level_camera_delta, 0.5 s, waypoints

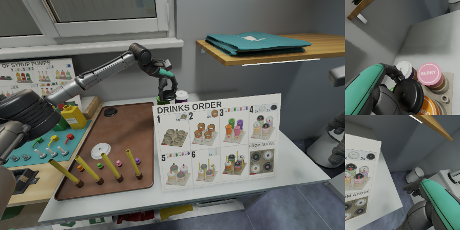R 370 250 183, 0 100 0, 68 0 74, 96, tips 15 -12 123, 21 106 124, 4 106 125, -13 107 122, -28 104 102. L -33 297 513, 1 100 0, -62 0 -78, 73, tips 15 -1 124, 24 -89 125, 6 -89 125, -10 -41 60, -21 -40 54. Base. Camera 485, -3 64 77, 100 4 0

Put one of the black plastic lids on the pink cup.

R500500500500500500500 L581495499501503499485t500494500i500504500m500502500r500500500l500500500 B500500500
